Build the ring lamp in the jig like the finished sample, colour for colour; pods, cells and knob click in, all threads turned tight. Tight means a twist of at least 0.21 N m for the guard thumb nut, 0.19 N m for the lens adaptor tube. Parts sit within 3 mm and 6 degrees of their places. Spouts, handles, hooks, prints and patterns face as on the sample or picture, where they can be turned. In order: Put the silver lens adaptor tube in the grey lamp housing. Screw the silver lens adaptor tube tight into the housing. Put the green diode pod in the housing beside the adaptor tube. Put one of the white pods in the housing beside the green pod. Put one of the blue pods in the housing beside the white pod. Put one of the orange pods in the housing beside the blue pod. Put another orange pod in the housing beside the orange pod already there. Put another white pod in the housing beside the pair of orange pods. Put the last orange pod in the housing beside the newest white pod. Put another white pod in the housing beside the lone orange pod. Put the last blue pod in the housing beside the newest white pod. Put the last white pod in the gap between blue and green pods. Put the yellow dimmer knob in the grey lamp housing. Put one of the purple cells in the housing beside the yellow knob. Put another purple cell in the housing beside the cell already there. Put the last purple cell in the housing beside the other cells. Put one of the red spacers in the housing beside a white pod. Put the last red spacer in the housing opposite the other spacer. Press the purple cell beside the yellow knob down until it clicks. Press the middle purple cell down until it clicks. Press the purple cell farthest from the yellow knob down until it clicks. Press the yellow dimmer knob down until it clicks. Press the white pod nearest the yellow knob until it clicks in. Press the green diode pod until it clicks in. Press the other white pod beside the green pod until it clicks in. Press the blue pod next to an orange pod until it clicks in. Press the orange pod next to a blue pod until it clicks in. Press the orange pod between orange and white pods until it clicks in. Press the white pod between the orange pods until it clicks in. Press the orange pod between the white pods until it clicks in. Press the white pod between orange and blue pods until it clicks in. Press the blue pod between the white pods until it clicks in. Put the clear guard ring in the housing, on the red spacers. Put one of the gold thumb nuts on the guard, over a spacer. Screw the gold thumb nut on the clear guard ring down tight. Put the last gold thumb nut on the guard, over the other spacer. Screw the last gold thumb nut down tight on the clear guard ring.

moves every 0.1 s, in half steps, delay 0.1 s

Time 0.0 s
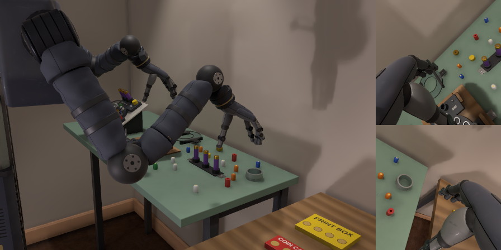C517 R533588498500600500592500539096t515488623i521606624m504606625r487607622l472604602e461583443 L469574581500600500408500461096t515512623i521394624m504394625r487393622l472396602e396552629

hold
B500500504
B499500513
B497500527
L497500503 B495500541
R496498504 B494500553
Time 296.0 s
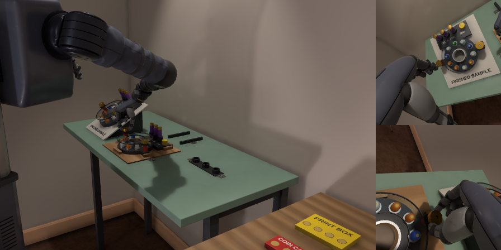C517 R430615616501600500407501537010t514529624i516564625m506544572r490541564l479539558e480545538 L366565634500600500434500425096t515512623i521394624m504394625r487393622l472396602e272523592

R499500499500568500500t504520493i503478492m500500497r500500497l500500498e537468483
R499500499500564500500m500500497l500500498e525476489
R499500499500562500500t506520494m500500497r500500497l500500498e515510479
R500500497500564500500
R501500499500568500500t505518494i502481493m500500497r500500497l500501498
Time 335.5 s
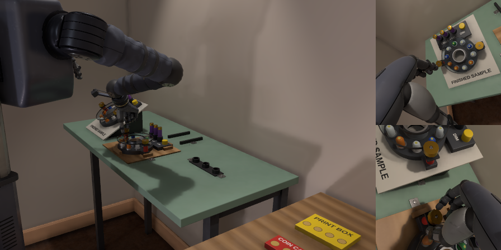C517 R430616616501600499505501600021t515521624i515572625m506544570r490541561l479539556e484540538 L366565634500600500434500425096t515512623i521394624m504394625r487393622l472396602e272524592

R499498501500432503500m500500502e513440510
R500498503500442503500m500500502r500500502e499436521
R501498501499446501500m500500502r500500502l500500501
R503498503500454500500r500500502
R501498504501460501500r500500502l500499501e497502503
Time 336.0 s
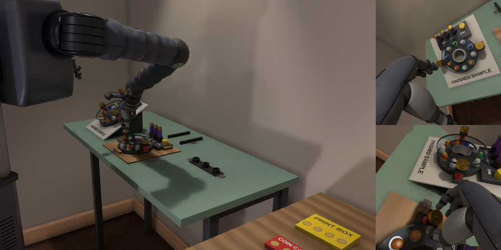C517 R430616616501600499448501585021t515521624i515572625m506543574r490540564l478540558e484525542 L366565634500600500434501425096t515512623i521394624m504394625r487393622l472396602e272523592

R499500501501462501500r500500502e506542486
R500500497500460500500e506560480
R500498497500460500500e498562482
R500500500500448500500l501500500e483568489
R500500500500432500500e462572502
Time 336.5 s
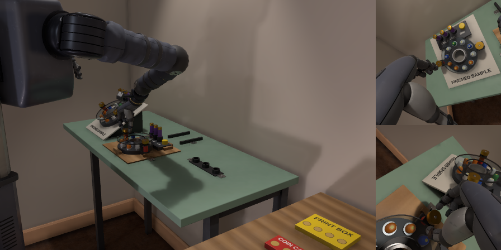C517 R430616616500600500421500561021t515521624i515572625m506543574r490540566l478539559e483539538 L366565634500600500434500425096t515512623i521394624m504394625r487393622l472396602e272523592

R499502499500418500500
R501502499500412500500
R500500500500408500500
R499498499500432500500
hold
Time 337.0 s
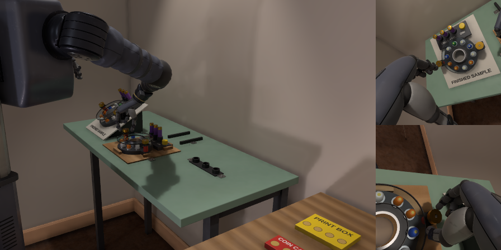C517 R429616616499600500400499490021t515521624i515572625m506543574r490540566l479539559e464545549 L366565634500600500434500425096t515512623i521394624m504394625r487393622l472396602e272523593

R503500500500494497500
hold
hold
R501498499500502500500t500501500i500499500
R500498497500504500500t500505500i500495500
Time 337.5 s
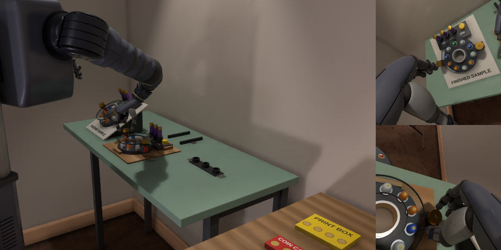C517 R430616616500600500401500484021t515521624i515572625m506543574r490540566l479539559e463545550 L366565634500600500434501425096t515512623i521394624m504394625r487393622l472396602e272523593

R500500497500506500500
R500500497500510500500t500504500i500495500
R501500499500518500500t500504500i500495500
R501500499500532500500t500504500
R501502501501558499500t499500500i500499500e565504457
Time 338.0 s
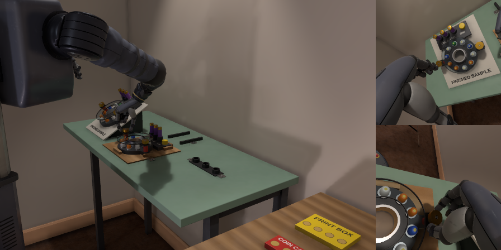C517 R430616615500600500400500495013t515527624i515566626m506543574r490540566l479539559e469546546 L366565634500600500434501425096t515512623i521394624m504394625r487393622l472396602e272523592

R501500501501582499500t500508498i501491497m500500499r500500499l500500499e580490450
R501500499501584501500t502516495i503483494m500500497r500500497l500500497
R501500499501572501500t503522493i503478492e551478469
R501500499500564500500t504520493m500500497r500500497
R501500499500560500500t504520493i503478492m500500497r500500497l501501498
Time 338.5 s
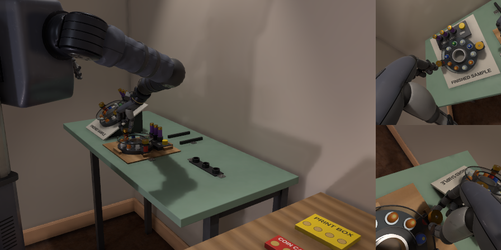C517 R430616615501600500418501558010t514529624i515565625m506543571r490540563l479539557e484542536 L366565634500600500434500425096t515512623i521394624m504394625r487393622l472396602e272523592

R500498497500558500500m500500497l501501498e518482490
R500500497500558500500t503520494m500500497r500500497l501501498e510516482
R499500499500560500500m500500497r500500497l500500498e501548473
R500500500500564500500e487576468
R500500500501580499500m500500497r500501497l500500498e466600463
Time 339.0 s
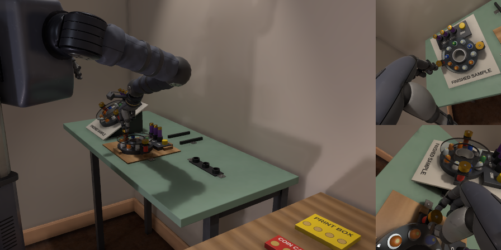C517 R429616615500600499460500592010t515529624i515565625m507544567r490540559l479540554e486548531 L366565634500600500434500425096t515512623i521394624m504394625r487393622l472396602e272524593

R503498500501590499500
R503498500501562499500
R503498500500526497500m500501498r499501499l500501499
hold
hold
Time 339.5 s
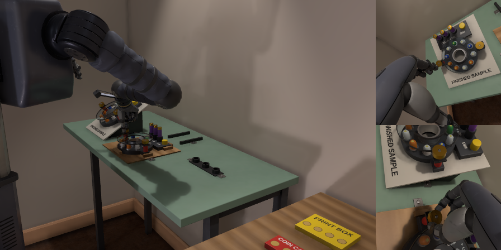C517 R429616615500600500509500600010t516529624i515565625m507544563r490542557l479541552e479560528 L366565634500600500434500425096t515512623i521394624m504394625r487393622l472396602e272523593

Rt502520493r500501499l500501499
hold
R501498499500498500500t501517495i503481494
R500498500500486500500t500507498i501492498
R499498501500472500500t500499500i500501500r500499501l500499501
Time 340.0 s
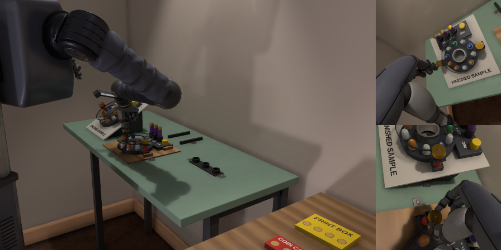C517 R430616615500600500507500600010t516529624i515565625m507545563r490542556l478542551e480559528 L366565634500600500434500425096t515512623i521394624m504394625r487393622l472396602e272523593

R497500500500446500500t500498500i500502500
R499500499500424500500t499497500i500503500
R501500499500420500500t499496500i500504500
R500500500499424501500t499495500i500505500m500499504r500499502l501499502
R500500500499428501500m500498507r500499506l501499503e500464525
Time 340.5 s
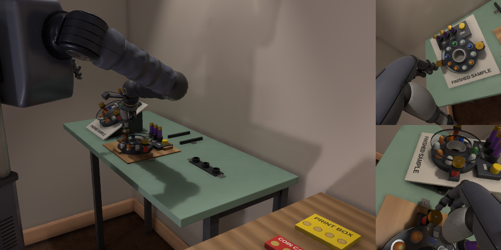C517 R429616615501600500452501588017t516525624i515570625m507545563r490541557l478541552e485550531 L366565634500600500434501425096t515512623i521394624m504394625r487393622l472396602e272523593

R501498501501430501500i500501500m500498507
R501498501501430501500m500500506l501498503
R499500499500424500500m500501505r500500502l500499505
R499500499500416500500r500500502
R497498500499410501500r500500502
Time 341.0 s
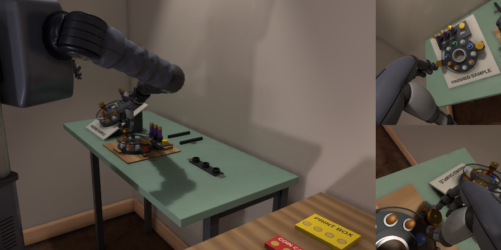C517 R430616615501600500408501539020t516522624i515572625m507543573r490540563l479538558e477549539 L366565634500600500434501425096t515512623i521394624m504394625r487393622l472396602e272524593

R497500500499408501500r500500502e407480569
R497498500500432500500r500500502
R500498500501468499500
hold
R504500499
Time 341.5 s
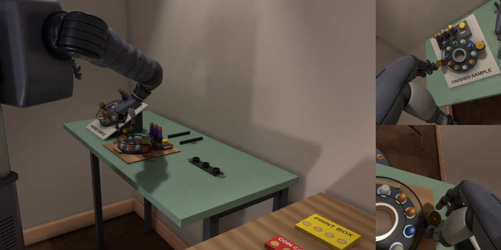C517 R429616616500600500401500484020t515522624i515572625m507543574r490540566l478539559e463546549 L366565634500600500434501425096t515512623i521394624m504394625r487393622l472396602e272524593

hold
hold
R500500500500502500500t499504500i500495500
R501500499500504500500
R504500499500508500500t500504500i500495500
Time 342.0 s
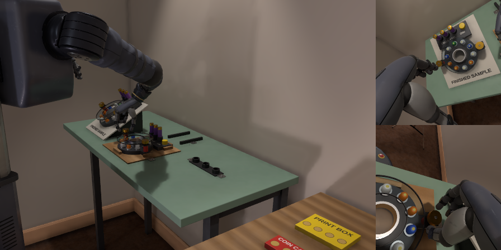C517 R429616616500600500401500485018t515524624i515570625m507543574r490540566l478539559e464546549 L366565634500600500434501425096t515512623i521394624m504394625r487393622l472396602e272524593

R504500499500510500500t500503500i500495500
R501500499500518500500t500503500
R500500500500532500500t500503500i501500500e539502477
R501500501500560500500t500503499i501494498
R503500500500584500500t502512497i502486496m500500498r500500497l501501498
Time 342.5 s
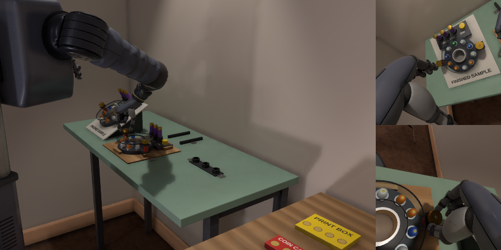C517 R430616616501600500400501505012t514528624i515567626m507544574r490540566l478539559e473547543 L366565634500600500434501425096t515512623i521394624m504394625r487393622l472396602e272523592

R501500499501586501500t503519494i503478493m500500497e570496449
R501500499501576501500t503520493i503478492m500500497r500500497l501501497
R500500497500570500500t503520493i503477492m500500497r500500497
R500500497500568500500m500500497r500500497l500500498e528484483
R500500497500564500500t504520494m500500497r500500497l500500498
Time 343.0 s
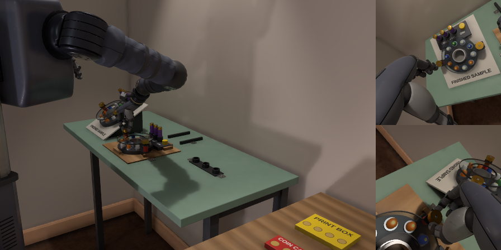C517 R430616615500600499428501570010t514530623i515565625m507544570r490540562l479540556e485544534 L366565634500600500434500425096t515512623i521394624m504394625r487393622l472396602e272523592

R500500497501564499500m500500497r500500497l500500498
R500500497501570499500
R501500499500578500500t505518495i504479493m500500497r500501497l500501498
R501500499500586500500t504517495i503480493m500500497l500501498
R501500499500594497500t504515495i503481494l500501498
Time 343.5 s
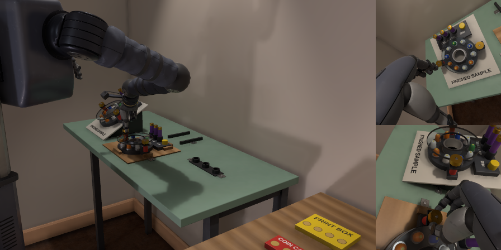C517 R430616615499600500485500599010t514530624i515565625m507544566r490541558l479541553e484552531 L366565634500600500434500425096t515512623i521394624m504394625r487393622l472396602e272523592

R503500500500600497500i502482494m500501498r499501499
R503500500500604497500t505514496i503483495l500501499
R501500499500604497500t506516495i503482494r500501499e417534536
R503500497500604497500t508518495i503480493r500501499
R503500497499604499500t510519494i502479492e408504547
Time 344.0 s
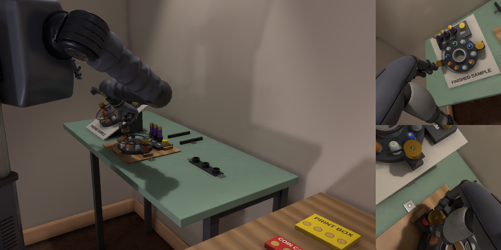C517 R429616616499600501568500573011t510529623i517565625m507545563r490542556l478542551e465562538 L366565634500600500434500425096t515512623i521394624m504394625r487393622l472396602e272524593

R500500497497604500500t512521493i502478492r500501499e416470560
R496498499499584499500t511521493i503480493e434456558
R496498501499546496500
Rt512519494i503483494
hold
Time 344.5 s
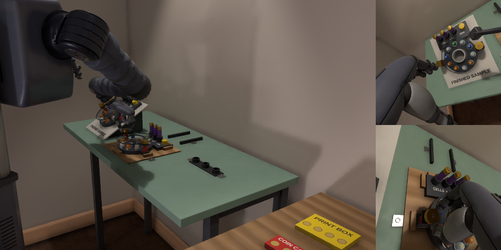C517 R430616614501600500599499514007t510531623i516562625m507545563r490543556l478542551e452557547 L366565634500600500434501425096t515512623i521394624m504394625r487393622l472396602e272523593

Rt512516495i501485495
R497498506500504500500t512514496i501488496
R497498506500512500500t512513497i501489497e490486513
R499498507500524500500t512511497i501491497
R497498509500534500500t511510498e468478521
